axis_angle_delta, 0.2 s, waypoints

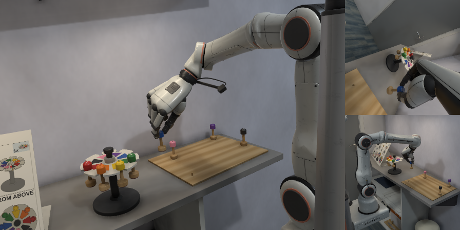R 557 92 167, 47 7 -88, -19 98 -2, 5, tips 18 51 176, 22 90 178, 9 64 89, -14 60 79, -31 59 73. Base. Camera -257 548 469, 82 -51 -26, -55 -83 -10

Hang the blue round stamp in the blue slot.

position: -2.3 4.8 0.0; rotation: 0.11 0.09 0.99 5.0; gripper: 0.0; thumb: 0.2 1.2 -0.3; index: 0.2 -1.3 -0.3; middle: 0.0 0.0 0.0; ring: 0.0 0.0 -0.1; little: 0.1 0.0 0.0
base: 0.0 0.0 0.0
